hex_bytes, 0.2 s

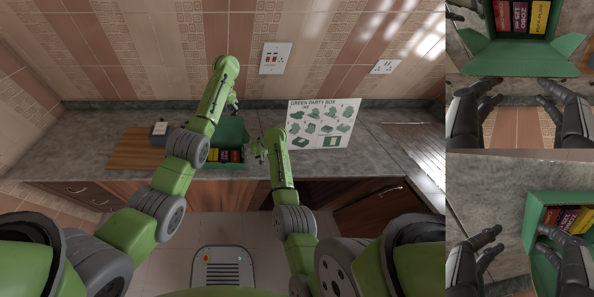R 155 667 486, -23 91 34, -97 -22 -8, 57, tips 18 -36 147, 18 36 146, -18 36 147, -18 -36 146. L 11 471 605, 1 95 30, -100 0 3, 55, tips 18 36 147, 18 -35 147, -18 -36 147, -18 36 147. Base. Head 0 52. Camera 1633, 0 79 62, 100 0 0

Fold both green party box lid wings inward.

800800800800800800AB78008008008008008008008008008008008008BE7FD8068008008008F1800800800800800800800800800800800800800800800800800
